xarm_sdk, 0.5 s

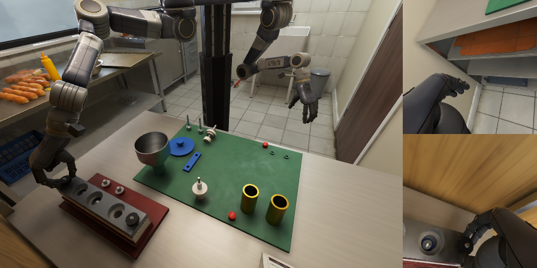R 474 -655 919, 0 0 -100, 48 -88 -1, 21, tips 15 31 124, 24 68 125, 6 65 125, -10 42 56, -22 42 51. L 302 269 833, -9 0 -100, -100 0 9, 96, tips 15 12 123, 21 -106 124, 4 -106 125, -13 -107 122, -28 -104 102. Base. Camera 898 -341 1321, -76 17 -63, 26 96 -6
right.set_servo_cartesian([474.0, -655.3, 919.1, -179.7, 0.1, 28.9])
right.set_gripper_position(185)
right.move_thumb(14.9, 30.7, 123.8)
right.move_index(23.8, 68.1, 124.9)
right.move_middle(6.1, 64.9, 124.8)
right.move_ring(-10.0, 41.8, 56.2)
right.move_little(-21.9, 41.8, 51.1)
left.set_servo_cartesian([302.2, 269.2, 832.7, 174.9, 0.1, -90.2])
left.set_gripper_position(850)
left.move_thumb(15.1, 12.0, 123.1)
left.move_index(21.1, -105.7, 124.2)
left.move_middle(4.0, -106.2, 125.3)
left.move_ring(-12.5, -106.9, 121.5)
left.move_little(-28.1, -104.4, 102.2)
base.move(0.0, 0.0, 0.0)

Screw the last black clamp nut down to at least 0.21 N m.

right.set_servo_cartesian([475.9, -656.2, 920.2, -179.9, -0.2, -26.9])
right.set_gripper_position(52)
right.move_thumb(16.6, 46.8, 119.0)
right.move_index(22.8, 63.4, 124.1)
right.move_middle(6.1, 58.8, 122.8)
right.move_ring(-10.0, 42.8, 55.8)
right.move_little(-21.3, 41.1, 51.2)
left.set_servo_cartesian([302.2, 269.2, 832.6, 174.9, 0.1, -90.2])
